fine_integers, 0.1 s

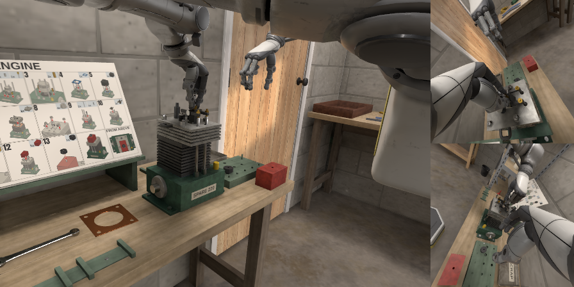R 571 -266 342, 0 1 -100, 27 96 1, 61, tips 12 12 134, 25 90 136, 7 90 136, -11 44 72. L 614 -26 294, 0 1 -100, -22 98 1, 1, tips 16 -38 134, 18 -62 135, 7 -47 76, -11 -43 67. Base. Camera 42 512 422, 64 -71 -29, -73 -68 6
57116,-26585,34221,4248,31098,119,6118,1230,1240,13420,2550,8971,13560,722,8984,13553,-1084,4358,7174,61425,-2604,29431,3462,-31196,-203,56,1648,-3784,13387,1784,-6242,13536,719,-4679,7567,-1062,-4321,6662,0,0,0

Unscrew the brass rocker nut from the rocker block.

57182,-26623,34170,4250,31101,113,6148,1242,1213,13422,2550,8978,13559,724,8984,13555,-1083,4358,7184,61362,-2625,29436,9886,-29837,-60,0,1712,-4791,13032,1920,-5195,13124,718,-4675,7341,-1062,-4321,6362,2,-4,3
